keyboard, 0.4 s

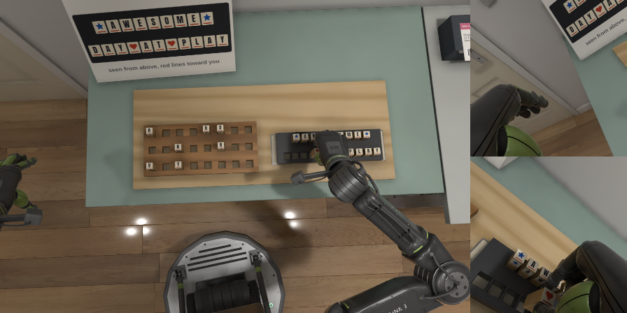R 216 968 164, 0 100 0, -4 0 100, 5, tips 15 32 124, 16 59 125, 7 45 63, -10 42 57, -22 42 51. L -459 816 59, 0 100 0, 20 0 -98, 96, tips 15 12 123, 21 -106 124, 4 -106 125, -13 -107 122, -28 -104 102. Base. Camera 1060, -1 99 15, 100 1 0

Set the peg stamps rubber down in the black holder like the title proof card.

R> f4 x5 ring 0 2 -1
